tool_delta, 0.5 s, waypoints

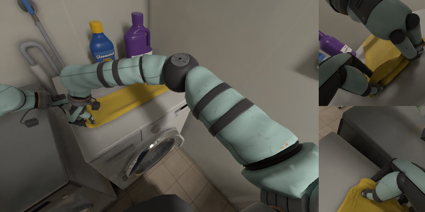R -244 423 255, 25 96 14, -83 29 -47, 1, tips 12 29 105, 13 48 107, 5 37 62. L -301 422 327, 23 95 19, -72 30 -62, 4, tips 13 -26 106, 13 -49 107, 5 -36 62. Base. Head -20 38. Camera 1289, 6 76 65, 100 -8 0

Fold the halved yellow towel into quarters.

R499488464501500500499t501514496i502484495m500500498 L500487464500500500496t501482494i503520493m500500497 B500500500
